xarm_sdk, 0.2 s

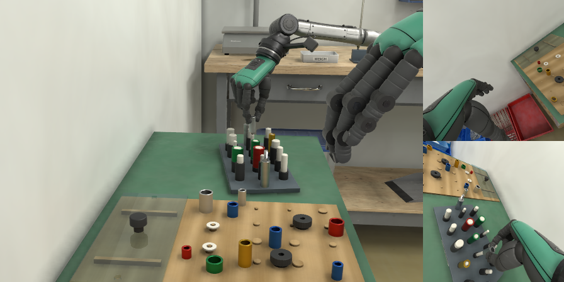R 521 -395 927, 0 -1 -100, 77 64 -1, 3, tips 15 34 124, 16 59 125, 7 45 63, -10 42 56, -22 42 51. L 440 295 1094, 0 1 -100, -100 1 0, 96, tips 15 12 123, 21 -106 124, 4 -106 125, -13 -107 122, -28 -104 102. Base. Camera 603 702 1227, 1 -95 -31, -100 -1 1
right.set_servo_cartesian([520.5, -395.2, 927.4, -179.6, 0.7, 129.9])
right.set_gripper_position(25)
right.move_thumb(15.3, 34.2, 124.1)
right.move_index(15.7, 58.8, 125.5)
right.move_middle(6.9, 45.2, 62.5)
right.move_ring(-10.0, 42.2, 56.1)
right.move_little(-21.9, 42.2, 50.7)
left.set_servo_cartesian([440.3, 294.9, 1094.3, 179.8, 0.4, -90.4])
left.set_gripper_position(850)
left.move_thumb(15.1, 12.0, 123.1)
left.move_index(21.1, -105.7, 124.2)
left.move_middle(4.0, -106.2, 125.3)
left.move_ring(-12.5, -106.9, 121.5)
left.move_little(-28.1, -104.4, 102.2)
base.move(0.0, 0.0, 0.0)

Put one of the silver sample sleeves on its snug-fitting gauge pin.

right.set_servo_cartesian([519.7, -395.1, 927.0, -179.9, 0.3, 129.9])
right.set_gripper_position(0)
right.move_thumb(16.3, 48.3, 119.2)
right.move_index(18.0, 45.0, 120.8)
right.move_middle(6.8, 45.2, 62.5)
right.move_ring(-10.5, 41.7, 56.9)
right.move_little(-21.5, 42.2, 50.5)
base.move(0.1, 0.1, 0.0)
